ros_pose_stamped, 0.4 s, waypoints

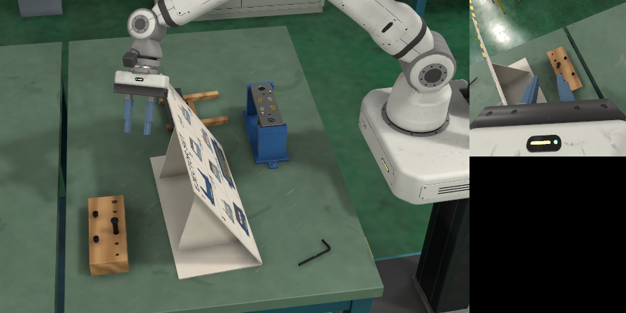R 741 49 1111, 21 58 -79, 93 -36 -1, 33. Base. Camera 807 1393 2195, -16 -74 -66, -98 20 1
pose: {position: {x: 0.7407, y: 0.0487, z: 1.1113}, orientation: {x: -0.780, y: -0.534, z: -0.266, w: 0.188}}
gripper: {position: 0.0334}
base: {forward: 0.0000, left: 0.0000, turn_left: 0.000}

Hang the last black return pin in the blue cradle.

pose: {position: {x: 0.8098, y: 0.1226, z: 0.9835}, orientation: {x: -0.746, y: -0.577, z: -0.261, w: 0.206}}
base: {forward: -0.0001, left: 0.0000, turn_left: 0.000}
